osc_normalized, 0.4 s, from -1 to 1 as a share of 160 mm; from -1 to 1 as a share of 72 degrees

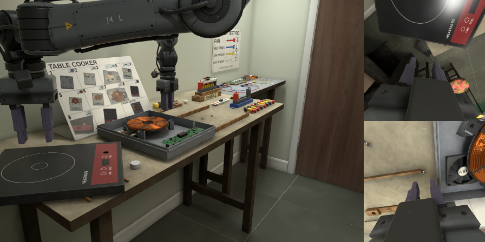R 236 -539 866, 0 0 -100, 69 72 0, 28. L 573 82 977, 0 0 -100, -100 -7 0, 40. Base. Camera 362 690 1195, -15 -94 -30, -99 15 2

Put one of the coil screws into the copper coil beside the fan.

[0.003, 0.000, -0.044, 0.000, 0.000, 0.004, 0.41, 0.000, 0.000, 0.000, 0.000, 0.000, 0.000, 0.15, 0.000, 0.000, 0.000]
